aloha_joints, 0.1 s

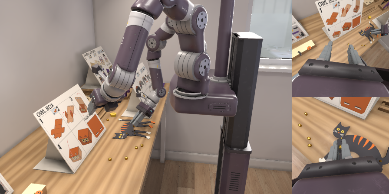R joints 21 37 85 70 125 53 -14, 356 -146 860, 54 50 -68, 68 -73 0, 14. L joints 53 10 37 107 -117 -56 -148, 370 327 1134, 54 -52 -67, -69 -72 1, 50. Torso joints 849. Base. Camera 53 1136 1478, 17 -93 -33, -98 -18 0
[0.926, 0.168, 0.653, 1.867, -2.040, -0.974, -2.581, 0.53, 0.368, 0.649, 1.482, 1.225, 2.182, 0.928, -0.241, 0.15, 0.849, 0.000, 0.000, 0.000]

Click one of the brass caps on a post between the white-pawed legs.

[0.926, 0.168, 0.653, 1.867, -2.040, -0.973, -2.581, 0.53, 0.416, 0.738, 1.464, 1.146, 2.181, 0.921, -0.244, 0.00, 0.849, 0.000, 0.000, 0.000]
